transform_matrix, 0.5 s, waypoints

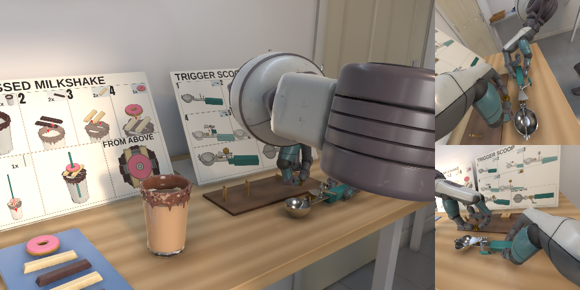R 679 133 22, 8 69 -72, 99 -13 -1, 8, tips 21 38 153, 24 77 155, 9 55 78. L 727 242 46, -20 -2 -98, -24 97 3, 7, tips 24 -38 133, 27 -75 136, 9 -56 78. Camera 223 967 396, 70 -66 -29, -68 -73 2
right matrix: 0.101 0.991 0.085 0.679 0.711 -0.132 0.691 0.133 0.696 -0.010 -0.718 0.022; gripper: 0.008; thumb: 0.021 0.038 0.153; index: 0.024 0.077 0.155; middle: 0.009 0.055 0.078
left matrix: -0.951 -0.238 -0.199 0.727 -0.240 0.971 -0.017 0.242 0.197 0.031 -0.980 0.046; gripper: 0.007; thumb: 0.024 -0.038 0.133; index: 0.027 -0.075 0.136; middle: 0.009 -0.056 0.078

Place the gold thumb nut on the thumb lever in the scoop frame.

right matrix: 0.101 0.991 0.086 0.679 0.712 -0.132 0.690 0.134 0.695 -0.008 -0.719 0.021; gripper: 0.000; thumb: 0.026 0.071 0.140; index: 0.030 0.046 0.141; middle: 0.009 0.055 0.079
left matrix: -0.715 -0.696 0.070 0.723 -0.689 0.718 0.098 0.321 -0.118 0.022 -0.993 0.050; gripper: 0.000; thumb: 0.024 -0.044 0.131; index: 0.027 -0.069 0.132
